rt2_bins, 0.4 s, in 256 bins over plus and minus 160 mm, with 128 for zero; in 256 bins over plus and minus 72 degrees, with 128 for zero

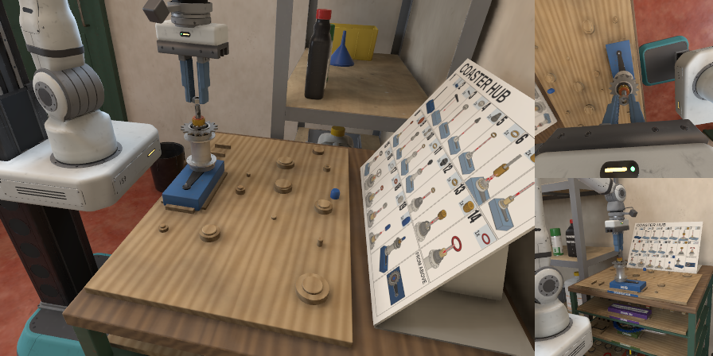R 405 -106 1051, 0 0 -100, -99 13 0, 16. Camera 618 -668 1241, -11 84 -52, 99 16 4

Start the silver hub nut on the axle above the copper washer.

0 127 127 121 128 128 128 232
